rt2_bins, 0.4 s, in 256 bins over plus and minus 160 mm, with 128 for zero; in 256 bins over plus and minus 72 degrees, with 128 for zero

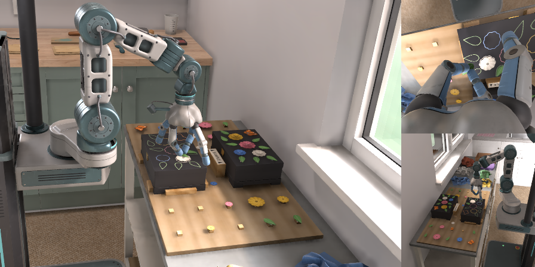R 382 -122 160, 0 0 -100, 82 57 0, 0, tips 0 -9 157, 97 0 155, 0 10 158, -98 0 155. Base. Camera 45 -1431 837, 26 87 -42, 96 -26 7

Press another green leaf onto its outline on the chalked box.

0 117 161 126 127 127 201 255 128 128 128 128 128 128 128 128 128 128 128 128 128 128 128
